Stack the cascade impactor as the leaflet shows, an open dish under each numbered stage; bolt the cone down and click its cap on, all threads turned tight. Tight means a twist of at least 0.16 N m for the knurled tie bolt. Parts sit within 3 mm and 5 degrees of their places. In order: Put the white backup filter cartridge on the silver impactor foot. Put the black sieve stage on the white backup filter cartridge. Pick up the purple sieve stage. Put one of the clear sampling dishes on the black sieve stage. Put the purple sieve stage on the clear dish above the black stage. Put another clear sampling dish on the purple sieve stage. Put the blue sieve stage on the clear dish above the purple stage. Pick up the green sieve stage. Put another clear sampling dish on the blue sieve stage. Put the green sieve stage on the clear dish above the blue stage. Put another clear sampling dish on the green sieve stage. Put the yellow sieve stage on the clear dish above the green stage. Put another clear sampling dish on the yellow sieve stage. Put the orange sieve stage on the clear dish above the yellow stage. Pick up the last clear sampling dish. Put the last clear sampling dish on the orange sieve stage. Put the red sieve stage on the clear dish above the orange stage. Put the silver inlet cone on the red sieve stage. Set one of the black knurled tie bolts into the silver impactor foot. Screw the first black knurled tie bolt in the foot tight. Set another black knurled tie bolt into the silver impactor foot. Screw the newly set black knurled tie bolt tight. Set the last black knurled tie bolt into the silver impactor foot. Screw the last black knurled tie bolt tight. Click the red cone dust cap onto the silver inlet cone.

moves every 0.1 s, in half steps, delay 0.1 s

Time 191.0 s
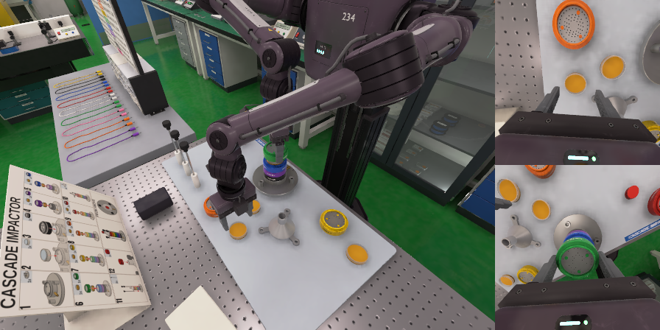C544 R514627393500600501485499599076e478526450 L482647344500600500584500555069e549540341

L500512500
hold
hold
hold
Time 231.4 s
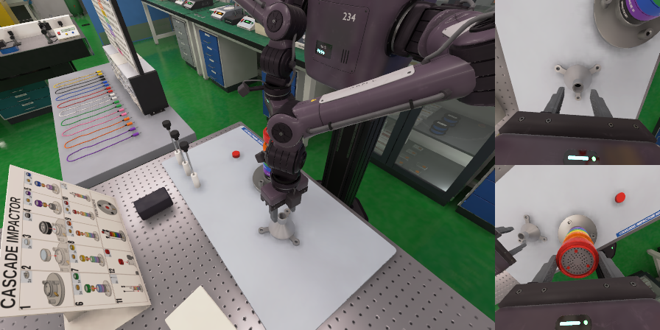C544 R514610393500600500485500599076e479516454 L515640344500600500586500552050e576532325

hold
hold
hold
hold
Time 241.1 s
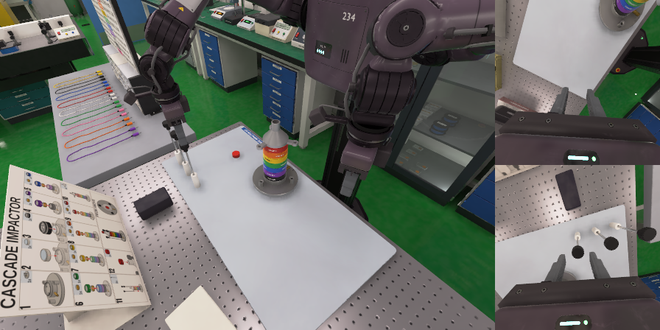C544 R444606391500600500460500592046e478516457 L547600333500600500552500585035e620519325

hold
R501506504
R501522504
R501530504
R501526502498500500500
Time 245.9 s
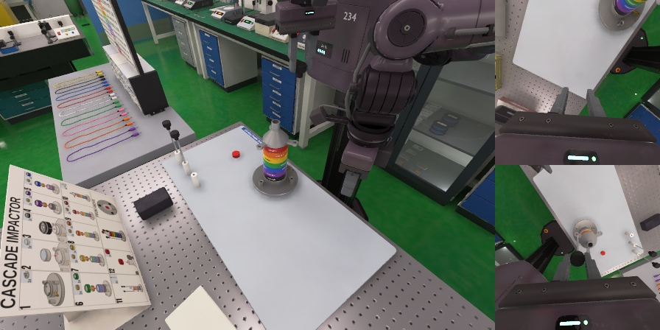C544 R527559387500600500401500485026e508483463 L547600333500600500552500585035e619519325

R501512504
R501506504
R501502504
hold
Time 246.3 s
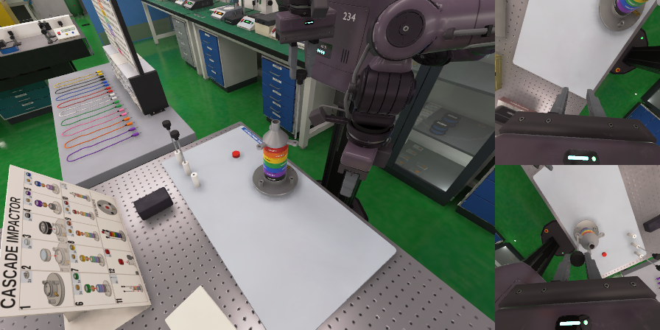C544 R527563387500600500401500485026e506484462 L547600333500600500552500585035e619519325

hold
hold
hold
R501504504
R503508505
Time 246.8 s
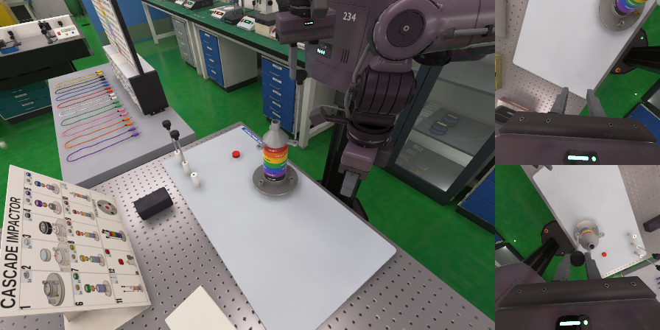C544 R527563387500600500401500485026e506484462 L547600333500600500552500585035e619519325

R503510505
R501512504
R501518502
R501528502e494506492
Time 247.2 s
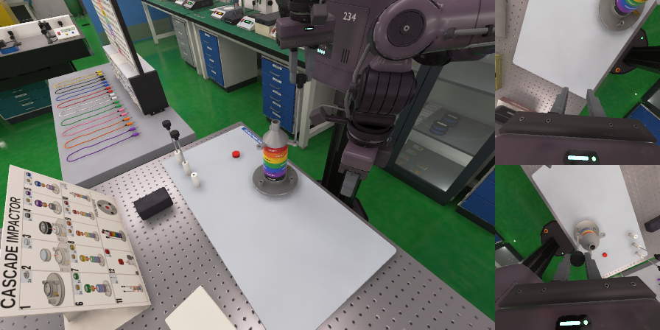C544 R527566387500600500401500485026e505485462 L547600333500600500552500585035e619519325

R501548504
R499566504
R499576504
R500576502
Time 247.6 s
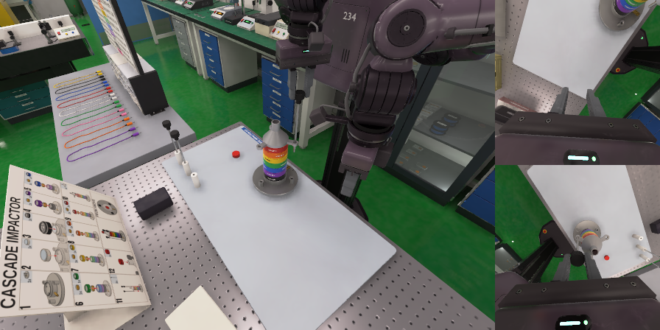C544 R527578387500600500401500485026e501489459 L547600333500600500552500585035e619519325

R501560502
R503538503498500501500
R501520504
R501508504
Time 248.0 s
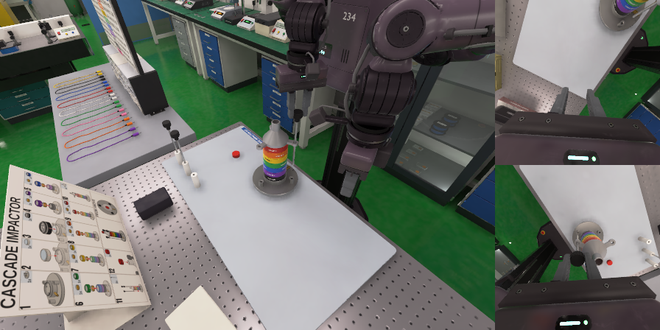C544 R527590387500600500401500485026e498494454 L547600333500600500552500585035e619519325

R501502504
hold
hold
R501524502
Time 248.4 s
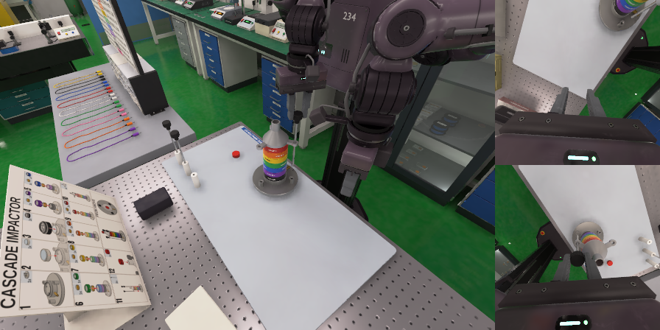C544 R527590387500600500401500485026e497495453 L547600333500600500552500585035e619519325

R501550502500500498500
R501558502
R499552504
R501536504
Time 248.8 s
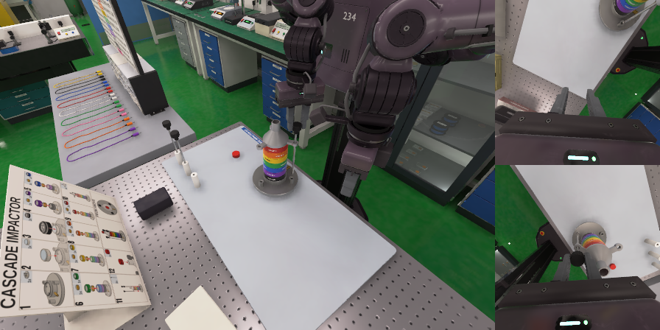C544 R527601387501600500401501485026e495499450 L547600333500600500552500585035e619519325

R501520504
R501512504
R501512502
R501510502
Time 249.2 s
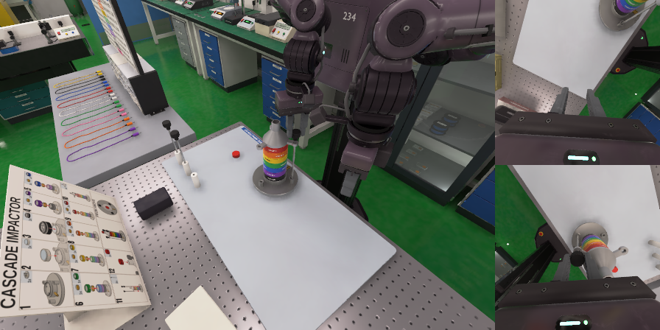C544 R527606387500600500401500485026e494502447 L547600333500600500552500585035e619519325

R501506502
hold
R501504502500506498500
R501504502500544498500e493510496
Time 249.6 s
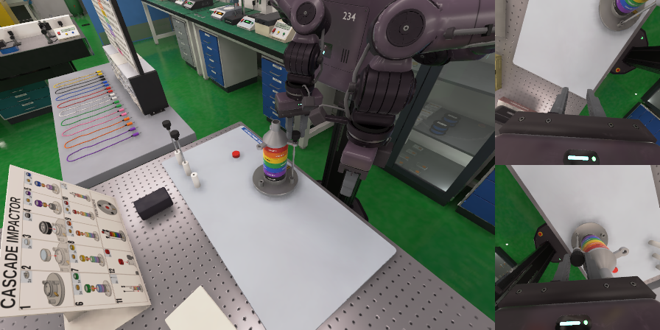C544 R527607387500600500401500486026e494502446 L547600333500600500552500585035e619519325

R501504504500586498500
R501504504500606498500
R501504504500608500500
R502504507500608500500
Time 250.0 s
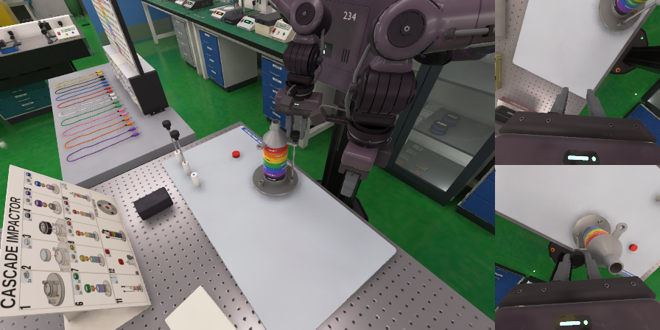C544 R527607387500600500412500547026e491506446 L547600333500600500552500585035e619519325

R502504507499610498500e482530498
R502504507499610498500
R502504507500610500500
R502504507500610498500e497510495
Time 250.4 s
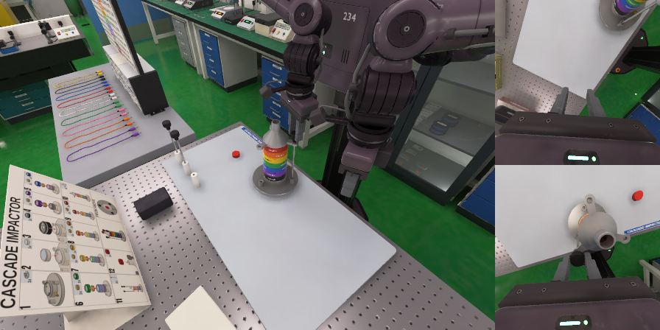C544 R527607387500600499474501597026e487512446 L547600333500600500552500585035e619519325

R504504507500610498500
R504504507500610500500e501504496
R504504509500608500500e503500497
R506504508500608498500e499506496
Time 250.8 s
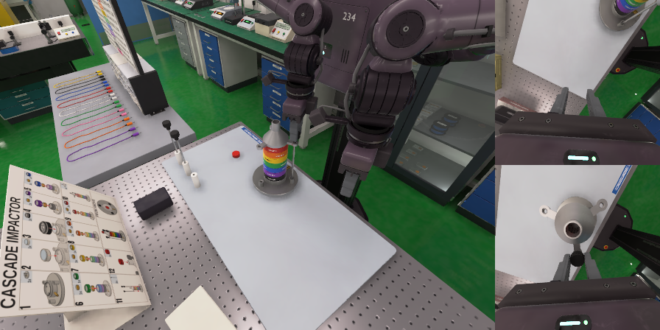C544 R527607387500600499553501585026e487513445 L547600333500600500552500585035e619519325

R506504508500608498500e501502496
R506504508500608498500e499508496
R506504508500610498500e503504495
R506504508500610498500e501506494
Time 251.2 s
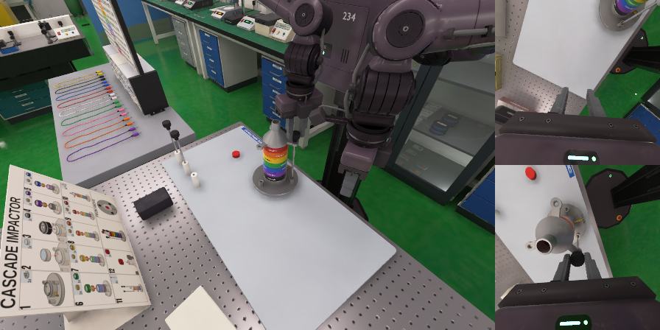C544 R527607387499600499598501519026e487513445 L547600333500600500552500585035e619519325

R509504506500602500510e496518491
R509504506500570500509e493520494
R509504506500536498500
hold
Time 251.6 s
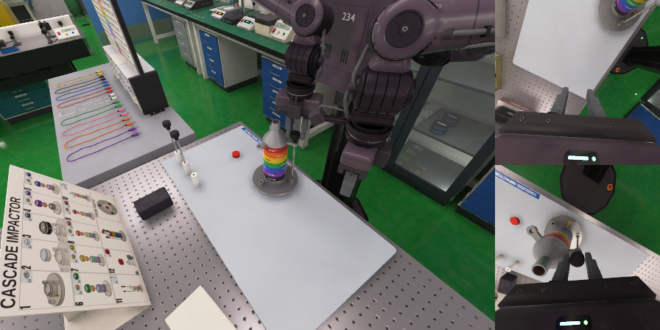C544 R528607387499600500591501458036e486515444 L547600333500600500552500585035e619519325

R501498502498504500500
hold
R500498502500500500500
hold
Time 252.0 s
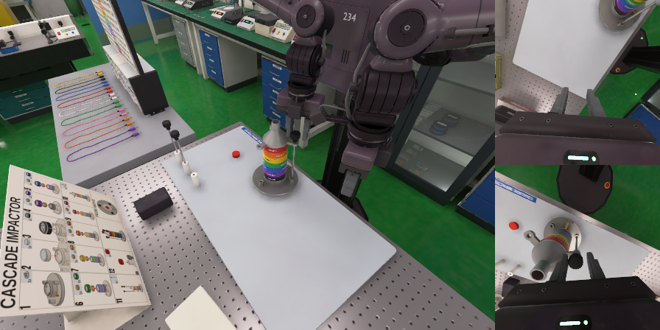C544 R528607387499600500589500455035e486516444 L547600333500600500552500585035e619519325

hold
hold
R499498504500456500500
R499500504500412500500
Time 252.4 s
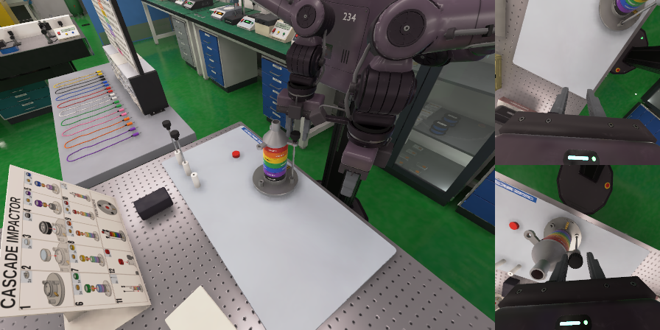C544 R528607387499600500591501459035e486516444 L547600333500600500552500585035e619519325

R499500504500396500500e514474503
R501498504500396500500
R501496502500396500500
R500498502500396500500e518472502
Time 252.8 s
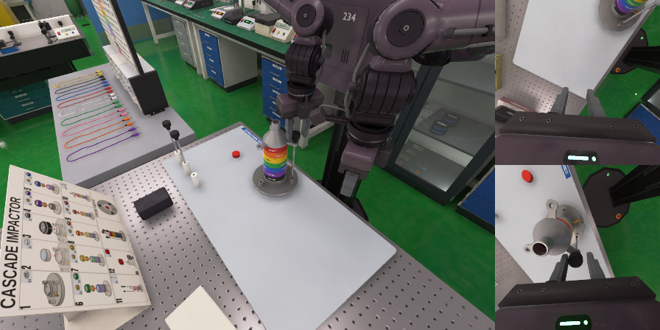C544 R528607387500600500594500535035e488511445 L547600333500600500552500585035e619519325

R500498502500396500500
R499498504500396500500
R499500504500396500500e520474503
R499500504500396500500
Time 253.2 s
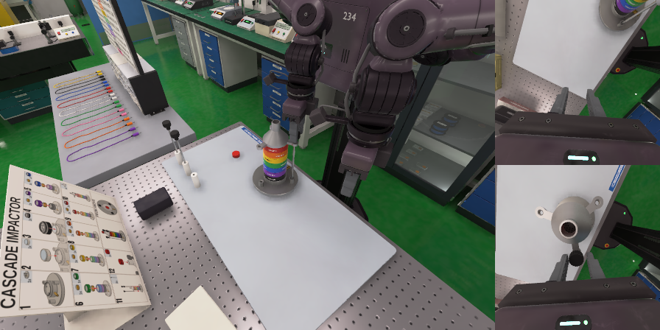C544 R528607387500600500541500591035e492505446 L547600333500600500552500585035e619519325

R501498504500396500500
R501498502498396500500e526474502
R500498502498396500500
R500498502500396500500
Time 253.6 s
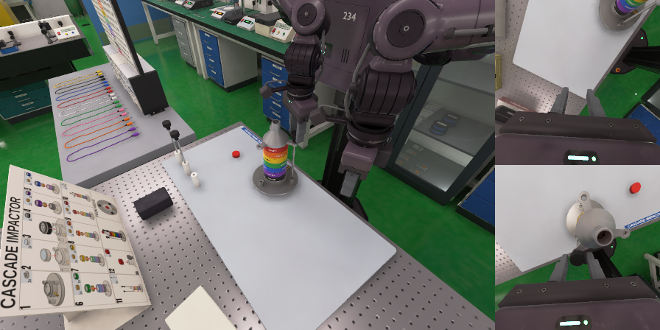C544 R528607387500600500464500593035e497499447 L547600333500600500552500585035e619519325

R499498504500396500500
R500498502500396500500e533476502
R499498504500396500500
R501498504500396500500
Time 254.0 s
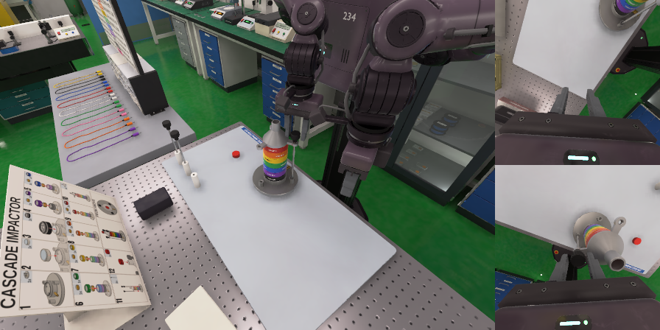C544 R527607387500600501408500539035e503494447 L547600333500600500552500585035e619519325

R501498502498396500500e535480500
R500498502498396500500
R499498504500396500500e523490497
R499498504500396500500e513496497
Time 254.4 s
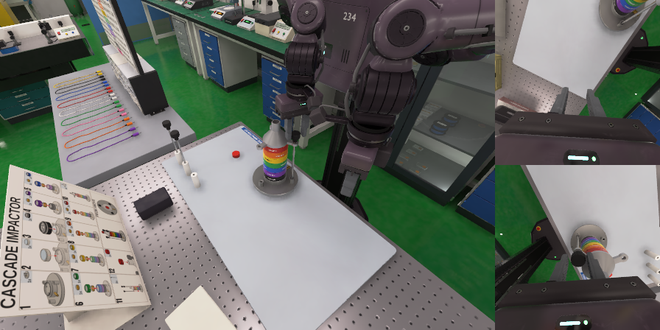C544 R527607387500600500407500462035e511489448 L547600333500600500552500585035e619519325

R500498502500396500500e503500497
R500498502500396500500e503500497
R501498502500396500500e500502498
R501498504500396500500e494504499
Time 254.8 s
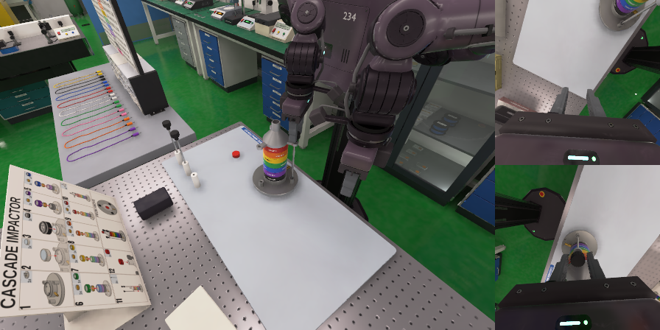C544 R527607387500600500462500408035e513488448 L547600333500600500552500585035e619519325

R501500502500396500500e497502497
R500500502500402500465e499502496
R500498502500432500500
R500498502500466500500
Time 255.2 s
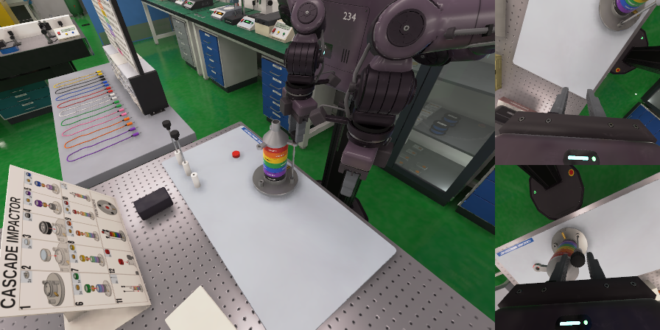C544 R527607387500600500534500406035e513488448 L547600333500600500552500585035e619519325

R499498504500486500500
hold
hold
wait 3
R501498504500548500500
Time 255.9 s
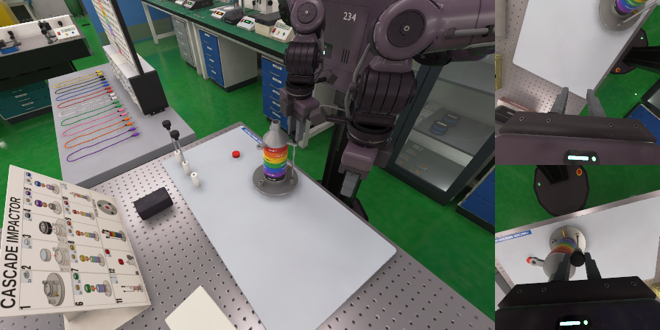C544 R527607387500600500543500410026e514488448 L547600333500600500552500585035e619519325

R501498504498594500500
R501498504498610500500
R501498504500610500500
R501498504498610500500
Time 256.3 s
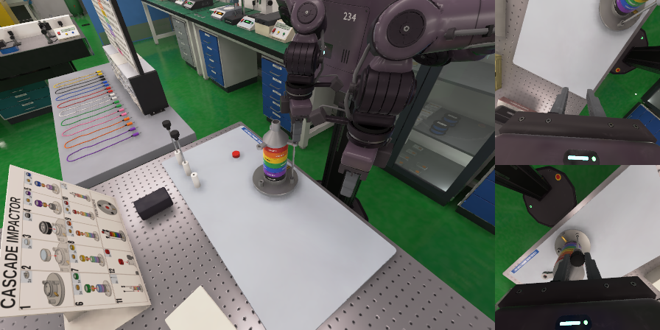C544 R527607387500600500490500401026e508491448 L547600333500600500552500585035e619519325

R501498504498610500500
R501498504500610500500e472524495
R501498504500610500500
R501498504500610500500
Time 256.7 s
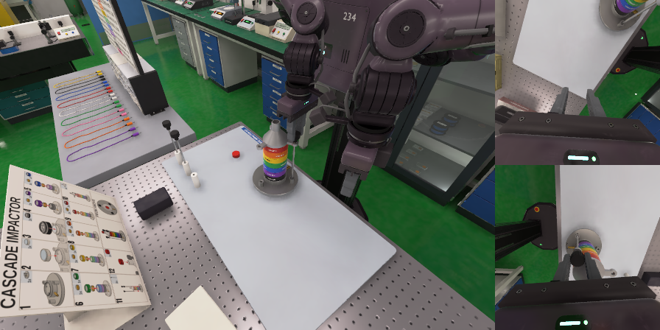C544 R527607387500600500419500441026e500496447 L547600333500600500552500585035e619519325

R501498504500610500500
R501498504498610500500e477526494
R501498504498610500500
R501498504500610500500
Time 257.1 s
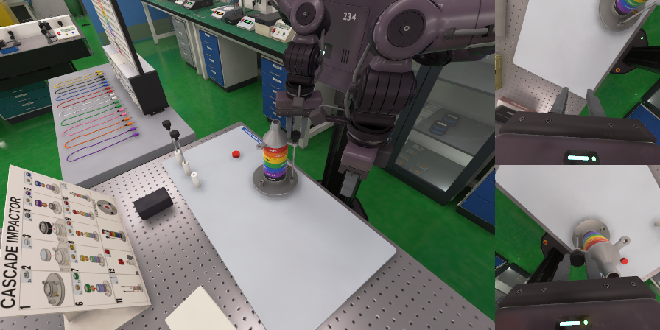C544 R527607387500600500402500520026e494502447 L547600333500600500552500585035e619519325

R501498504500610500500
R499498504500610500500e483528494
R499498504500610500500
R499498504500610500500
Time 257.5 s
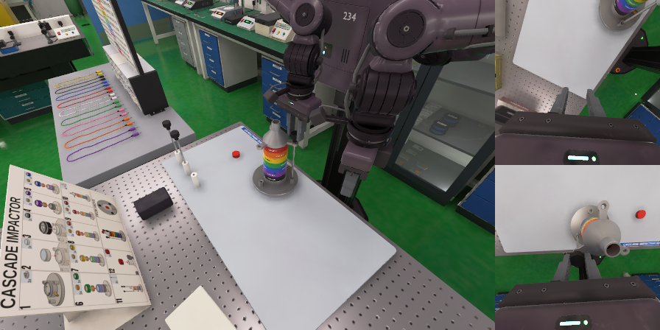C544 R527607387500600500449500586026e489509446 L547600333500600500552500585035e619519325

R499498504500610500500e487526495
R499498504500610500500e497508497
R499498504500610500500e500500498
R501498504500610500500e504496499
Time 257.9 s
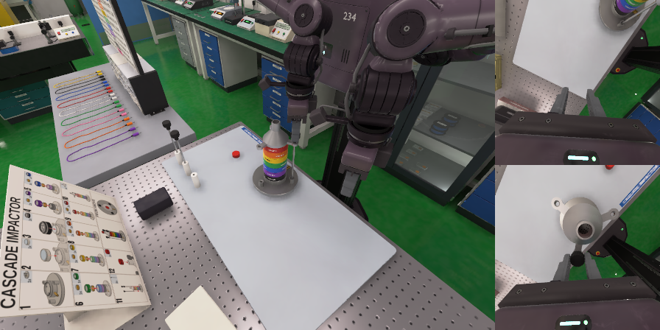C544 R527607387500600500530500596026e487513445 L547600333500600500552500585035e619519325

R501498504500610500500e502498499
R501498504500608500500e499504498
R501498504500610500500e500500498
R501498504500610500500
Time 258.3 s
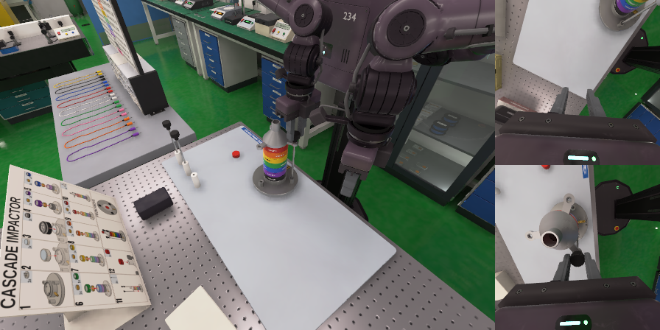C544 R527607387500600500591500542026e487513445 L547600333500600500552500585035e619519325

R501498504500602500510e493516496
R501498504500570500509
R501498504500536500500
R501498504500514500500
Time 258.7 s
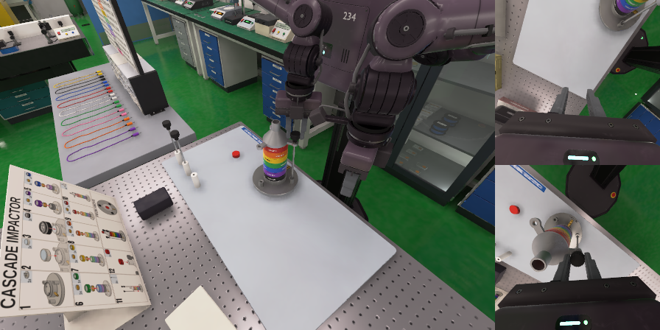C544 R527607387500600500596500473026e486516445 L547600333500600500552500585035e619519325

hold
hold
hold
hold
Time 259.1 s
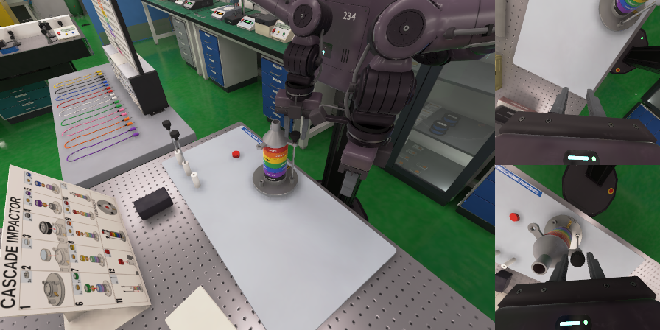C544 R527607387500600500594500467035e485516445 L547600333500600500552500585035e619519325

hold
R499498504498454501500
R499500504498408501500e512478503
R501500502500392500500
R501498502502392500500
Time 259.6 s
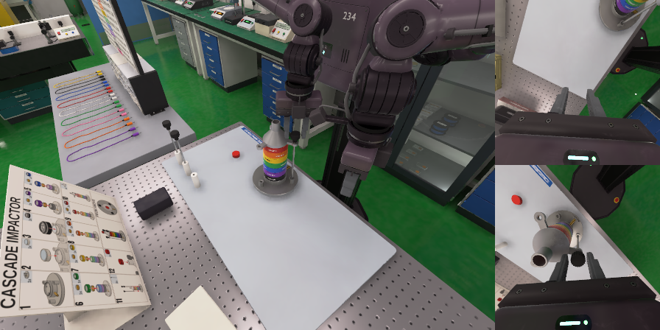C544 R527607387500600499600500501035e486514445 L547600333500600500552500585035e619519325

R501498502500390500500e518472502
R501500504500390500500
R499498504500390500500
R501498502500392500500e522472503
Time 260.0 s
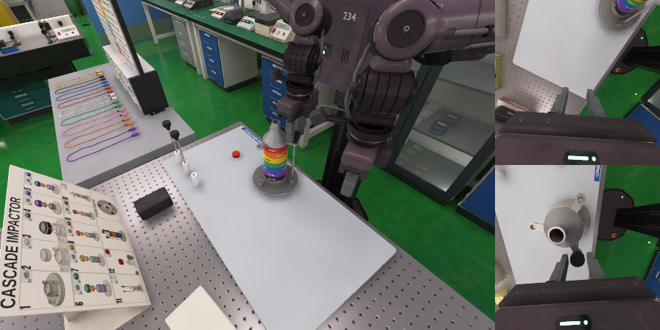C544 R527607387500600500567500574035e490508446 L547600333500600500552500585035e619519325

R501498502500392500500
R501498504500390502500
R501500504498390500500e524472502
R499500504500390500500
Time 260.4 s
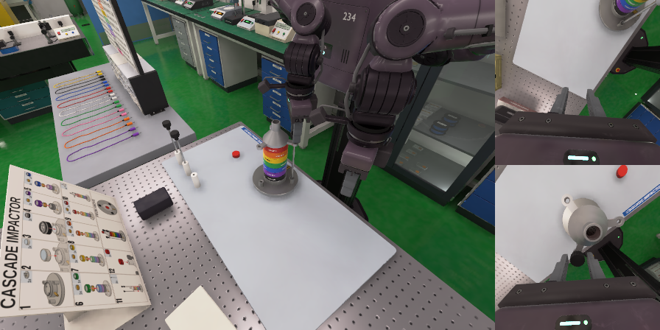C544 R527607387499600500491500600035e495502447 L547600333500600500552500585035e619519325

R500498502500390500500
R501498502500392500500
R501498502500392500500e533476502
R499498504500390500500
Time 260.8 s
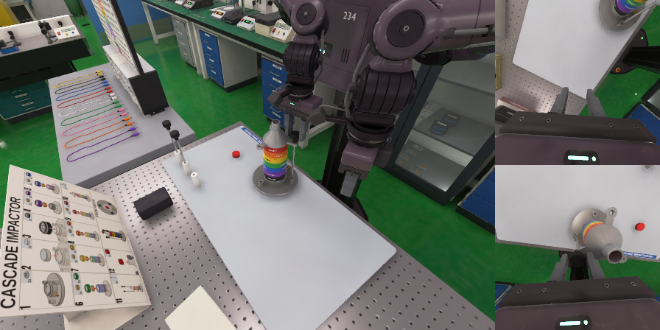C544 R527607387500600500420500560035e500496447 L547600333500600500552500585035e619519325

R501498504500390500500
R501498502498392500500e535478500
R500500502498392500500
R500500502500392500500
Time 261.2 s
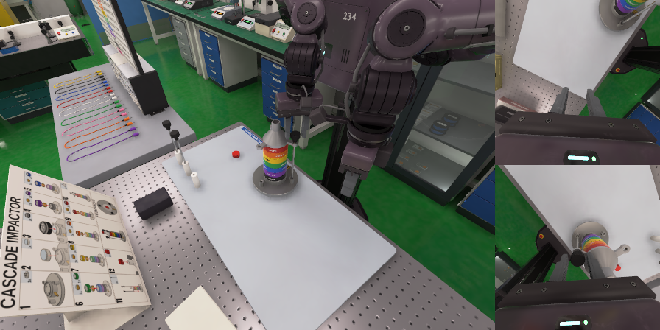C544 R527607387500600500402500482035e508491448 L547600333500600500552500585035e619519325

R501498502500392500500e517494498
R501498502500390500500e502500499
R499498504500390500500e499502498
R499498504500390500500e499502496
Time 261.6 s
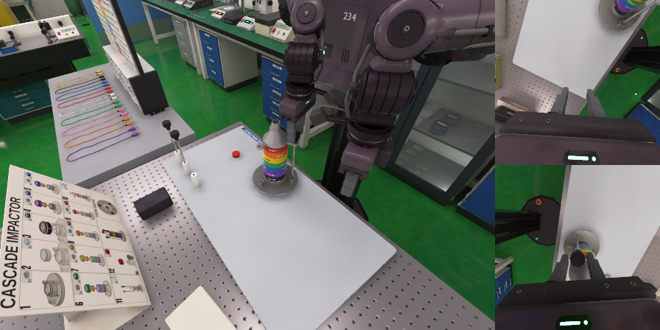C544 R527607387500600500447500415035e512488448 L547600333500600500552500585035e619519325

R501500502500390500500e501502496
R501500502500390500500e507500496
R501498502500392502500e503502497
R501498502500398500465
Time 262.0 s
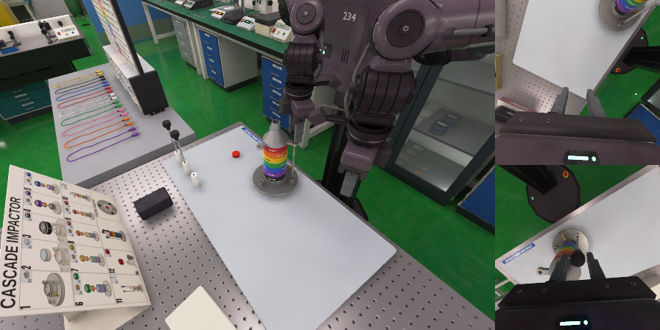C544 R527607387500600500527500404035e513488448 L547600333500600500552500585035e619519325

R501500504500430500500
R499498504500464500500
R499498504500486500500
hold
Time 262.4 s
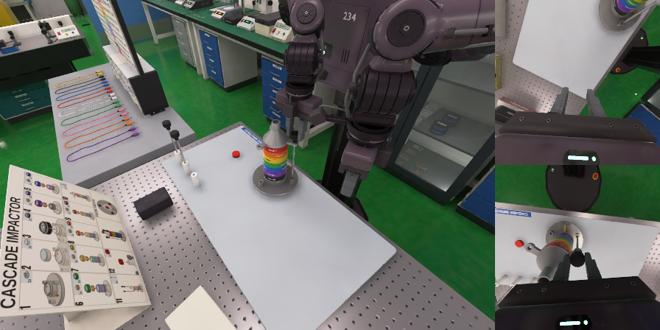C544 R527607387500600500573500432027e515487448 L547600333500600500552500585035e619519325

hold
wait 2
R499498504500546500500
R499498504500594500500
R499498504500610500500
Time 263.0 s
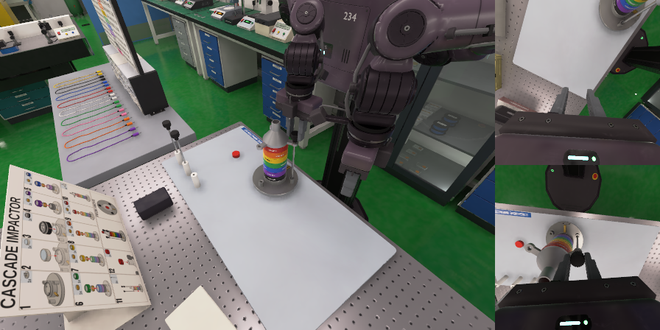C544 R527607387500600500564500423027e514488448 L547600333500600500552500585035e619519325

R499498504500610500500
R499498504500610500500
R499498504500610500500
R499498504498610500500
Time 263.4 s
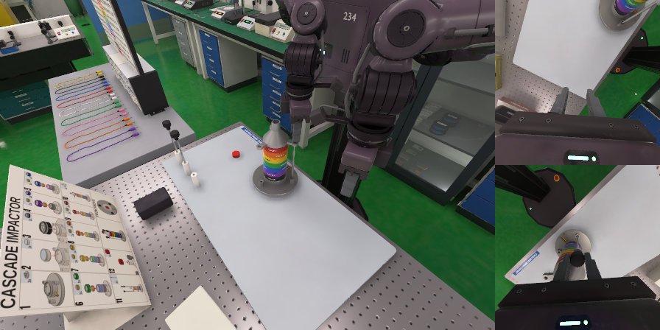C544 R527607387500600500487500401027e505493448 L547600333500600500552500585035e619519325

R499498504500610500500e472524495
R499498504500610500500
R499498504498610500500
R499498504500610500500
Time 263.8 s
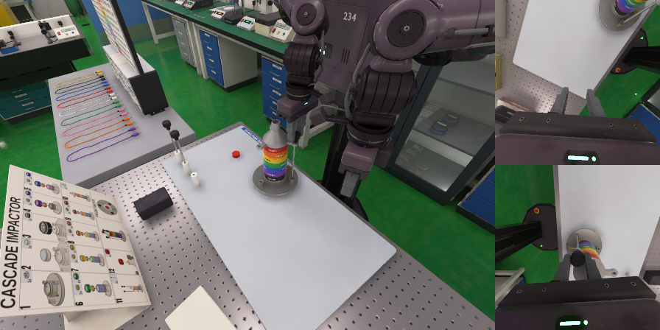C544 R527607387500600500418500443027e498498447 L547600333500600500552500585035e619519325

R499498504500610500500
R499498504500610500500e481526493
R499498504500610500500
R499498504500610500500
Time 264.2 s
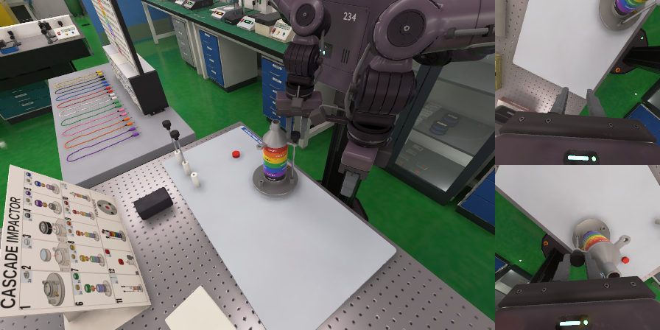C544 R527607387500600500403500523027e493504446 L547600333500600500552500585035e619519325

R499498504500610500500
R499498504500610500500e485524494
R499498504500610500500
R499498504500610500500
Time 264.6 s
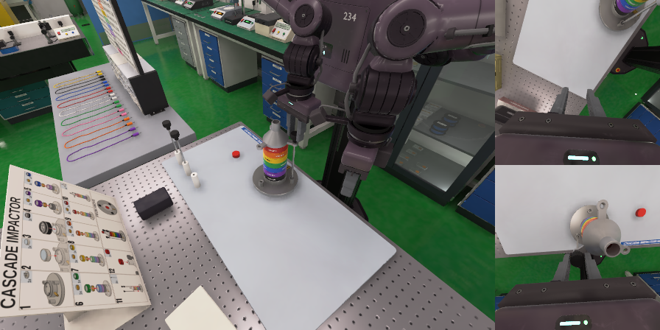C544 R527607387500600500452500588027e488510445 L547600333500600500552500585035e619519325

R499498504500610500500e499508498
R499498504500610500500e502500499
R499498504500610502500e502498499
R499498504500610500500e503500497
